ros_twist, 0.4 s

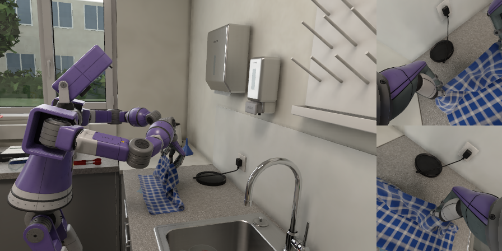R 507 -2 1067, -34 2 -94, 94 -5 -34, 0, tips 33 48 122, 22 51 126, 5 40 120, -13 47 122. L 503 204 1067, -22 0 -97, -97 0 22, 0, tips 17 -40 125, 23 -53 126, 4 -50 126, -13 -47 122. Camera 220 -1231 1524, 28 94 -19, 96 -28 4

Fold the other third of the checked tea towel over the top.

right_twist: {linear: {x: 0.081, y: 0.001, z: 0.075}, angular: {x: -0.02, y: -0.44, z: 0.04}}
right_gripper: {position: 0.000}
right_thumb: {thumb_x: 0.000, thumb_y: 0.000, thumb_z: 0.000}
right_index: {index_x: 0.000, index_y: 0.000, index_z: 0.000}
right_middle: {middle_x: 0.000, middle_y: 0.000, middle_z: 0.000}
right_ring: {ring_x: 0.000, ring_y: 0.000, ring_z: 0.000}
left_twist: {linear: {x: 0.087, y: 0.001, z: 0.076}, angular: {x: 0.00, y: -0.28, z: 0.00}}
left_gripper: {position: 0.000}
left_thumb: {thumb_x: 0.000, thumb_y: 0.000, thumb_z: 0.000}
left_index: {index_x: 0.000, index_y: 0.000, index_z: 0.000}
left_middle: {middle_x: 0.000, middle_y: 0.000, middle_z: 0.000}
left_ring: {ring_x: 0.000, ring_y: 0.000, ring_z: 0.000}
